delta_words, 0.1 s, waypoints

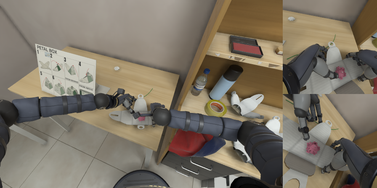R 67 636 337, 0 100 0, 0 0 100, 61, tips 14 -6 124, 15 94 126, 7 44 65, -10 42 58, -22 41 52. L -34 609 381, 66 73 -20, -7 -20 -98, 59, tips 15 3 124, 15 -98 125, 6 -44 74, -10 -40 66, -21 -39 60. Base. Head -3 52. Camera 653, 0 79 62, 100 0 0

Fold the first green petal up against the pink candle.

R left 1 tipaway 0 close 15t501507501i500494501m500500500r500500500l501500500 L left 10 up 10 near 50 tipaway 13 cw 12 tipright 5 open 3t500503500i500498501m500500498r500500500l500500500 B501500500 E499500
